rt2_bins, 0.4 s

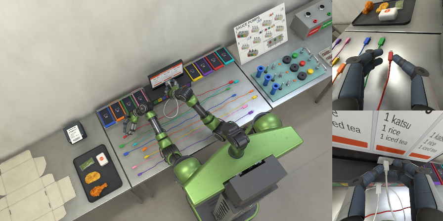R 733 -5 921, 84 -21 -50, 0 -92 39, 13, tips 0 -17 146, 12 20 146, -12 7 141. L 624 404 802, -40 76 -52, 91 27 -31, 20, tips 0 19 145, 12 -18 147, -12 -18 146. Base. Camera -218 350 2608, 42 -13 -90, -47 -88 -10

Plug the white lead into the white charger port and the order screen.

0 88 103 140 130 127 100 222 128 126 128 128 125 128 128 130 130 128 127 128 128 128 136 214 128 128 128 128 128 128 128 128 128 128 128 128
